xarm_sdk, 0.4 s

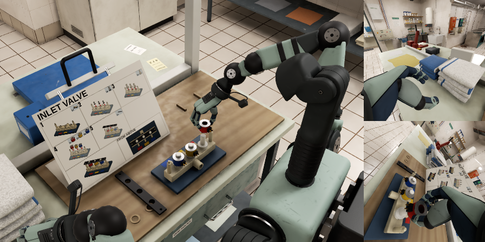R 428 -163 166, 1 0 -100, 60 80 1, 29, tips 13 17 104, 20 59 105, 5 59 105, -9 36 47. L 481 440 268, 63 -31 -71, -45 -89 0, 44, tips 13 -11 104, 19 -67 105, 5 -68 105, -8 -33 56. Camera -71 648 1060, 43 -59 -68, -81 -59 0
right.set_servo_cartesian([428.5, -163.3, 166.0, 179.7, 0.4, 143.5])
right.set_gripper_position(306)
right.move_thumb(13.1, 17.1, 104.5)
right.move_index(20.1, 58.5, 105.4)
right.move_middle(5.3, 58.8, 105.3)
right.move_ring(-8.8, 35.9, 47.0)
left.set_servo_cartesian([480.7, 440.0, 268.4, -179.9, -44.4, -26.7])
left.set_gripper_position(466)
left.move_thumb(13.0, -10.8, 104.1)
left.move_index(19.4, -67.4, 105.2)
left.move_middle(5.5, -67.7, 105.2)
left.move_ring(-8.2, -33.5, 55.6)

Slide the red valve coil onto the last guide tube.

right.set_servo_cartesian([427.0, -161.9, 151.1, 179.7, 0.5, 143.7])
right.set_gripper_position(151)
right.move_thumb(14.6, 31.4, 101.4)
right.move_index(19.0, 51.2, 103.6)
right.move_middle(5.2, 52.2, 103.4)
right.move_ring(-8.8, 35.2, 47.6)
left.set_servo_cartesian([480.6, 440.0, 268.2, -179.9, -44.5, -26.7])
left.set_gripper_position(468)
left.move_thumb(13.3, -10.3, 104.1)
left.move_index(19.4, -67.3, 105.2)
left.move_middle(5.5, -67.6, 105.2)
left.move_ring(-8.2, -33.5, 55.7)
